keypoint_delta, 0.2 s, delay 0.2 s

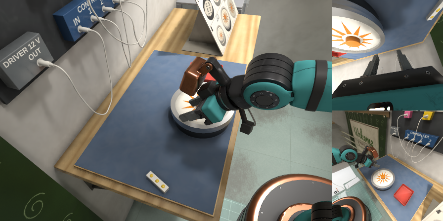R 30 439 381, -62 70 35, -49 0 -87, 50. Camera 580, -6 75 66, 100 7 0

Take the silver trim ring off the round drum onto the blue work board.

R504503504498497503497498504
